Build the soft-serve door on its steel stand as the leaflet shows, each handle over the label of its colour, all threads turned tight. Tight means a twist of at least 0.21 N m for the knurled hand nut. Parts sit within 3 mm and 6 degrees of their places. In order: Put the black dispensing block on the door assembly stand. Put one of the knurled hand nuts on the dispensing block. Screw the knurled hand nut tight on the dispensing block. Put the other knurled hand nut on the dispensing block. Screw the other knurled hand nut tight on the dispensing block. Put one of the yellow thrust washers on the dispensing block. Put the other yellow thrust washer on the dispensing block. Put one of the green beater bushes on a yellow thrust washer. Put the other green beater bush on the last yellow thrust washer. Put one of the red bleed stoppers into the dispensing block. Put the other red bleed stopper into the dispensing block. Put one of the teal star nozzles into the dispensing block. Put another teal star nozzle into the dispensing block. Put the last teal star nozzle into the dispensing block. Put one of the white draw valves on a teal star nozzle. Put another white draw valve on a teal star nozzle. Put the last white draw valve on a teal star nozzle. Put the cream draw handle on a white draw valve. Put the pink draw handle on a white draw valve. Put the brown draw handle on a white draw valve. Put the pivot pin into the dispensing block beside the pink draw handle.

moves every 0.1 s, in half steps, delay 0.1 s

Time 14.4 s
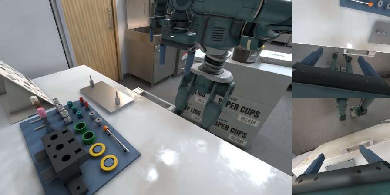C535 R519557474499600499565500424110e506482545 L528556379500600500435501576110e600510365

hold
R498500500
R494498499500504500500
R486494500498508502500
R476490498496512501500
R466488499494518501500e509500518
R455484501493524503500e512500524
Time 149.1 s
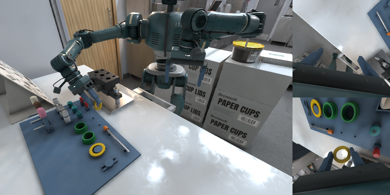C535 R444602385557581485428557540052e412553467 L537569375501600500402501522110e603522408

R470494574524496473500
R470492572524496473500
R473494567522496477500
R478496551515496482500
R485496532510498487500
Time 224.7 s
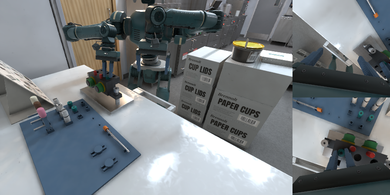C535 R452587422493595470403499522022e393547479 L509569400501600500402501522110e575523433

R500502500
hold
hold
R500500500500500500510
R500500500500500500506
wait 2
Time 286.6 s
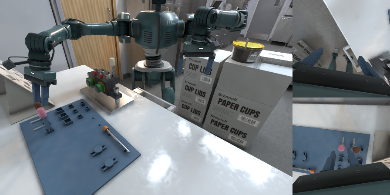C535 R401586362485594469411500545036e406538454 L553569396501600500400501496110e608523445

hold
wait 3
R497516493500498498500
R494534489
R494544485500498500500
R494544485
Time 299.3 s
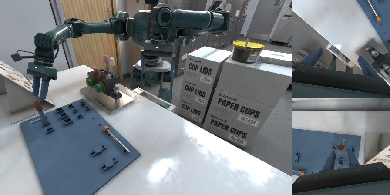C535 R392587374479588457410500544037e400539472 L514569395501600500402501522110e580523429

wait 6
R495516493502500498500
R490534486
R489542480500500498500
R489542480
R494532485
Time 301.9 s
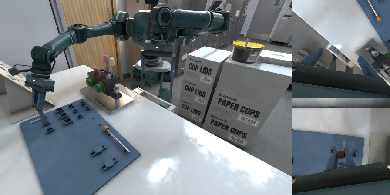C535 R389598369480589458410501544023e407545467 L514569395501600500402501522110e580523429

R506456501
R522446518500496500500
R539444536500494500500
R551448549500494500500
R562450554500492500500
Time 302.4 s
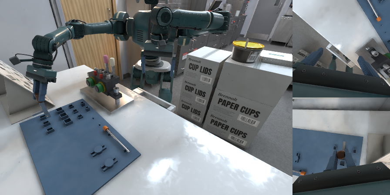C535 R394587372480588458409500542023e402540471 L514569395501600500402501522110e580523429

R562454554502492498500
R557458549502492498500
R541470537500494500500
R527480524
R513490510
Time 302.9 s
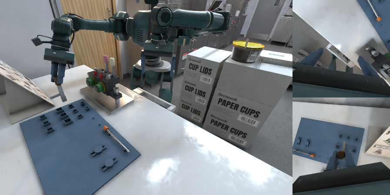C535 R409575386483588456407500536023e394534481 L514569395501600500402501522110e580523429

R504498503
hold
hold
B497502496
B488509484
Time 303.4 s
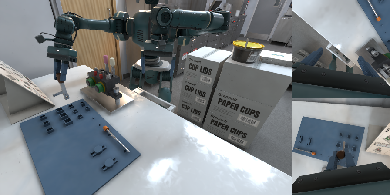C535 R410574387483588456407500536023e394533481 L514569395501600500402501522110e580523429

B476517467
B465525452
B460530444
B459530443
B463527447
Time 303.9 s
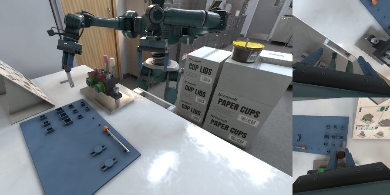C535 R405574418477588459413500550023e402533509 L509569410501600500407501537110e579523432

B471521458
B482513475
hold
hold
hold
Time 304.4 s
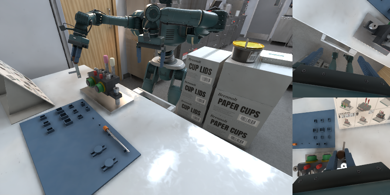C535 R405574440472588462419500559023e413533535 L507569420500600500412501547110e579523435

L500500500
hold
hold
hold
R519484505500496500500
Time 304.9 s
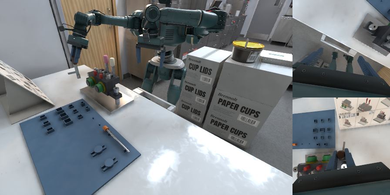C535 R404574439473588462419500559023e413533534 L507569420501600500412501547110e579523435

R543466511500492500500
R561452514500490500500
R571446515500488500500
R576442516500486500500
R576442516500484500500
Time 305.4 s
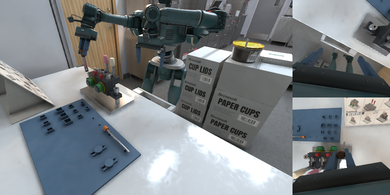C535 R419563442476588460414500552023e413529536 L507569420501600500412501547110e579523435

R578444516500484500500
R576456516500486500500
R553502512500488498500
R527546506500492498500
R510554504
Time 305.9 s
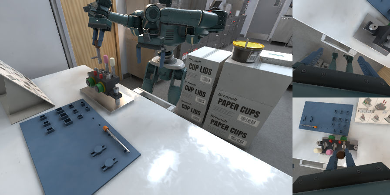C535 R437556447481588457408500540023e414524536 L507569420500600500412501547110e579523435

R502534500
R500514500
hold
R500500500
Re502492500
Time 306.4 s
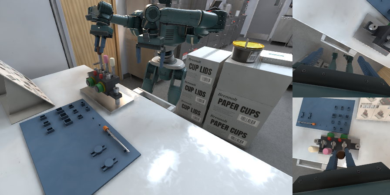C535 R437563447482588457408500539023e413528536 L507569420501600500412501547110e579523435

hold
hold
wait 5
R500504500
R500510500502500500500
R498510500
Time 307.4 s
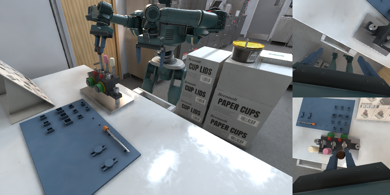C535 R438563447482588457408500539023e413527536 L507569420501600500412501547110e579523435

R500506500
R500504500
R500504500
R500504502
R500504502
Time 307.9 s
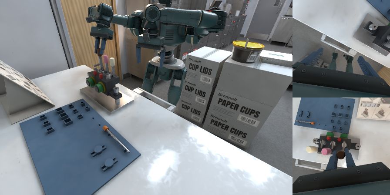C535 R437565446482589457408500539023e413528536 L507569420501600500412501547110e579523435

hold
hold
hold
R500514500
R502528500
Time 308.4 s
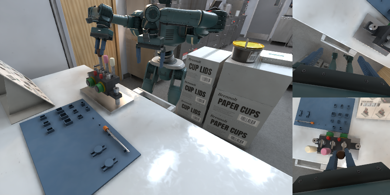C535 R437566447482589457408500539023e413528536 L507569420501600500412501547110e579523435

R502528500
R500518500
hold
hold
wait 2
R500502500500500500510
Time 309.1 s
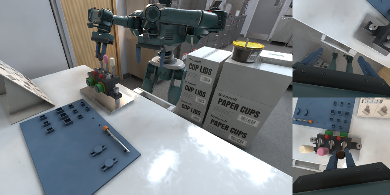C535 R438571447482589457408500539023e413531536 L507569420501600500412501547110e579523435

R500502500500500500507
hold
hold
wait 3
R503482509
R507464517
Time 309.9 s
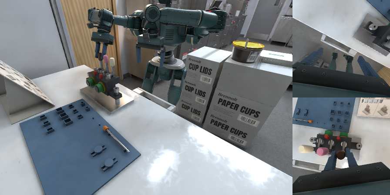C535 R438571447482589457408500539030e413531536 L507569420501600500412501547110e579523435

R509452522
R509446522
R506442515
R503446507498506498500
R502466502493536483500e504484501
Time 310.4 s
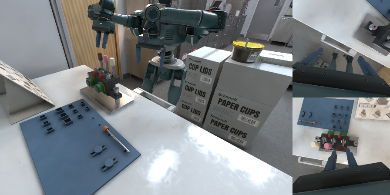C535 R440556452482588457408500540030e413526539 L507569420501600500412501547110e579523435

R500490500487568466500e502492500
R500500500484584459500e500500498
R500500500484580463500
R500500500489550478500
R500502500497518491500
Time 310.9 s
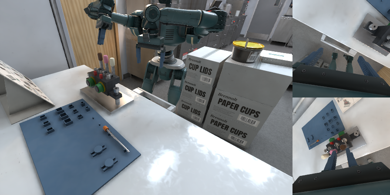C535 R440554452482588457453530583030e413524539 L507569420501600500412501547110e579523435

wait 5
R498500500
hold
hold
hold
R497502495499508494500
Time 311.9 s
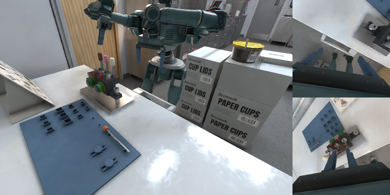C535 R440554452482589458456531584030e413524539 L507569420501600500412501547110e579523435

R494502489498516488500
R492502485499522482500
R491502480499526480500
R489504478499528478500
R489504480497528477500
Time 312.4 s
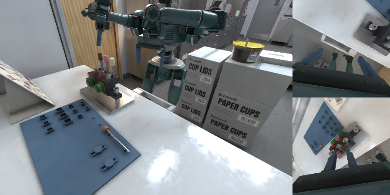C535 R438554449487590459474537589030e414525537 L507569420501600500412501547110e579523435

R489504480497528477500
R489502480499528478500
R489502480499528478500
R489502480497528479503
R489502480497528479500
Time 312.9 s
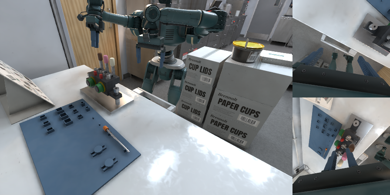C535 R435555443496592461508539592030e415527533 L507569420501600500412501547110e579523435

R489502480497528477500e504500490
R489504478499528478500
R491502480499524482500
R494502487498518486500
R495502491500512490500
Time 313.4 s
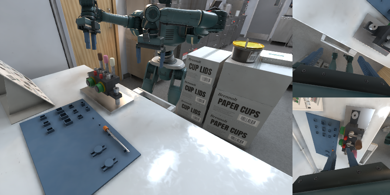C535 R432556437504591459539536585033e416528530 L507569420501600500412501547110e579523435

R497500495499506496500
hold
hold
B501499501
B505497509
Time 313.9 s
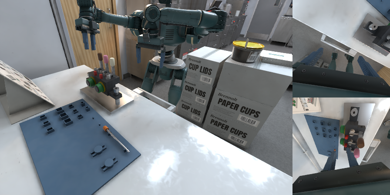C535 R431556436506591458546535582033e416529530 L507569420501600500412501547110e579523435

B511492524
B519486540
B525482552
B530479561
B533478566
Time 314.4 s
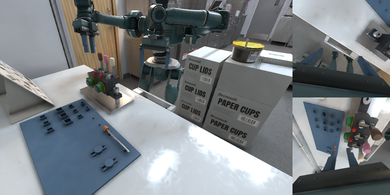C535 R436556420511591459536535587033e410529512 L513569412501600500407501536110e583523435

B533478567
B530480563
B525483552
B519487540
B512492525
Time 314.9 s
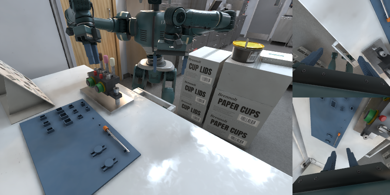C535 R452556388520591463514534593033e405529471 L528569399501600500401500513110e591523438

B504497510
hold
hold
hold
hold
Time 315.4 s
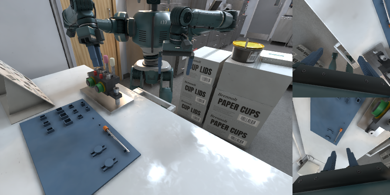C535 R456556383522591464510535593033e405529463 L532569397501600500400501509110e593523439

hold
hold
R499522494503508494500
R498548488504516488500
R497570481504522485500
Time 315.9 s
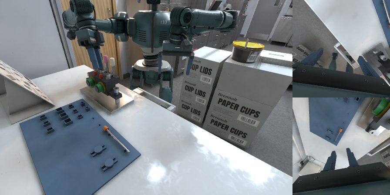C535 R456559382523590464515533593033e405530463 L532569397501600500400501509110e593523439

R497580479507524481500
R497584479507526479500
R497582477507528479500
R497582477507528479500
R497582477505528481500
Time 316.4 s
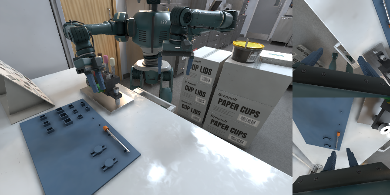C535 R455582375531588463543521588033e404541462 L532569397501600500400501509110e593523439

R497584477505528481500
R497582477507526481500
R496580477507526481500
R495574479505524481500
R498556486504518486500
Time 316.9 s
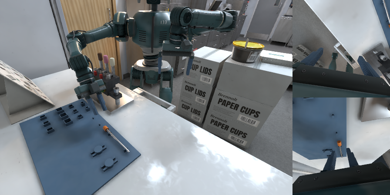C535 R454605369538584460567505574033e406553461 L532569397501600500400501509110e593523439

R500536490501512492500
R499516496501506496500
hold
hold
hold
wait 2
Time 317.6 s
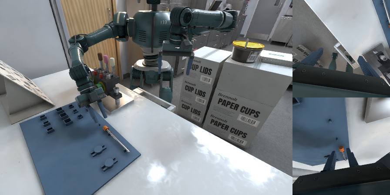C535 R454611367539582459572500569033e407558460 L532569397501600500400501509110e593523439

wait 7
R505512495
R512526488
R515532484
R512530486
R510522489
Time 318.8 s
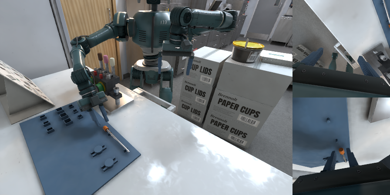C535 R456616365539582459572500569033e411560458 L532569397501600500400501509110e593523439

R507512493
R503506496
hold
hold
R502500500500500498467
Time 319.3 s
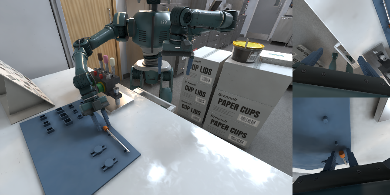C535 R457619363539582459572500569033e414562457 L532569397501600500400501509110e593523439

hold
R500500500
hold
hold
hold
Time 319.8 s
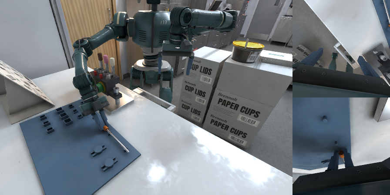C535 R457619363540582459572499569016e414562457 L532569397501600500400501509110e593523439

R500480500
R499458504
R496438514498496500500
R492428525498492500500
R493422533500490500500
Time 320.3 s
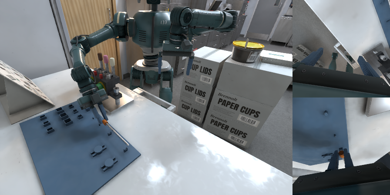C535 R457609365541582459571500571016e411559458 L532569397501600500400501509110e593523439

R492424537502488500500e469460519
R492428537500488500500
R493434533500490498500
R494452523500492498500
R496470514
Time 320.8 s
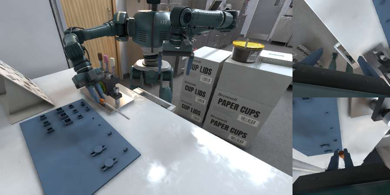C535 R454590375545582463564500577016e402549464 L532569397501600500400501509110e593523439

R497486508500498500500
hold
hold
hold
B497499496
B488497484
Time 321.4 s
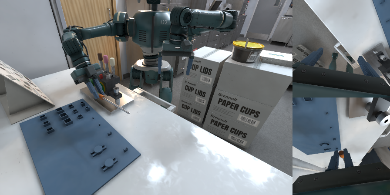C535 R454587376545582464562500578016e400548465 L532569397501600500400501509110e593523439

B475493468
B463490453
B454488442
B450487436
B449487434
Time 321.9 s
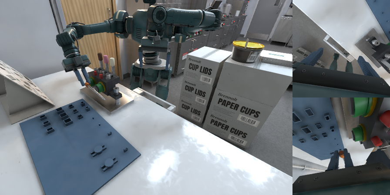C535 R427587407539582457574500567016e391548497 L508569414501600500403501525110e577523444

B450487436
B456489443
B465491454
B476493468
B489497485
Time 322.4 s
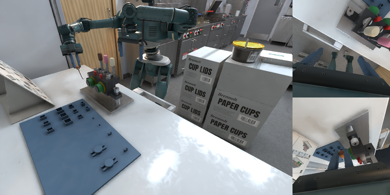C535 R401587453529581449587500549016e384548553 L481569443501600500411501545110e554523458

R501502496
hold
hold
hold
hold
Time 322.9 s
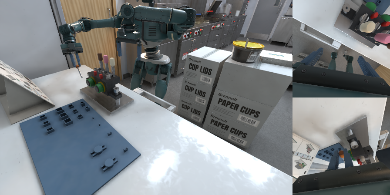C535 R400587455528582450588500548016e384548558 L480569445501600500411501546110e552523460

hold
R503498521500494500500
R507496548500488500500
R509494570500482500500
R511492583500478498500
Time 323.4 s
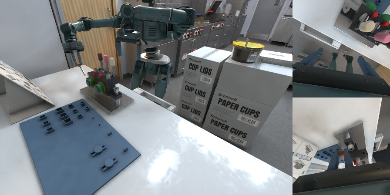C535 R401586463531582451584501554016e383548563 L479569445501600500411501546110e552523460

R513494587500476498500
R512498589500476500500
R510516577502478500500
R509534558502480498500
R505536531500488498500
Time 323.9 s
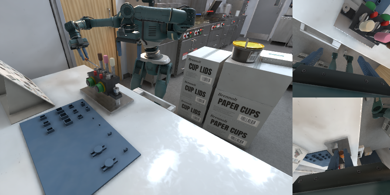C535 R404588485540582459571500570016e379549581 L479569445501600500411501546110e552523460

R502530512500496500500
hold
R500504500
R500500500
hold
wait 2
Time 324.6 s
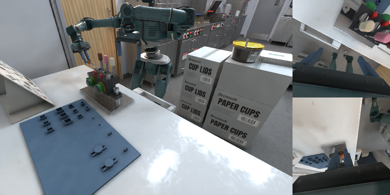C535 R404593488541582461569500573016e379550585 L479569445501600500411501546110e552523460

R500500498
hold
R500500498
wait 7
R494498489500498500500
R487498478
R488498476
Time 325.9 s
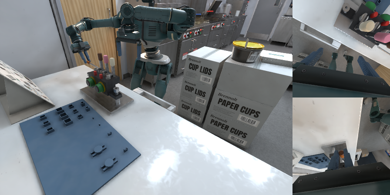C535 R403593486542582461568500573016e379551583 L479569445501600500411501546110e552523460

R491498478502500502500
R499498484
R506500489500500500500
R509500491
R507500493
